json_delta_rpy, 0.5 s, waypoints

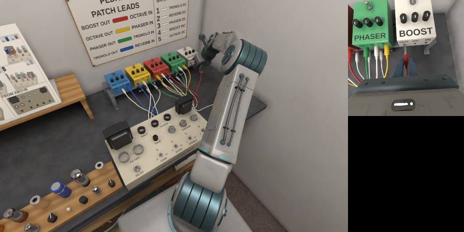R 665 -425 105, 54 4 -84, 6 -100 -1, 13. Base. Head -30 50. Camera -9 111 665, 56 -32 -76, -50 -87 0

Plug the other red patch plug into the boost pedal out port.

{"arm": {"position": {"x": 13.0, "y": 1.3, "z": -0.7}, "rotation": {"roll": 0.0, "pitch": 0.2, "yaw": 0.0}, "grip": 0.00}, "base": {"forward": 0.1, "left": 0.0, "turn_left": 0.0}}
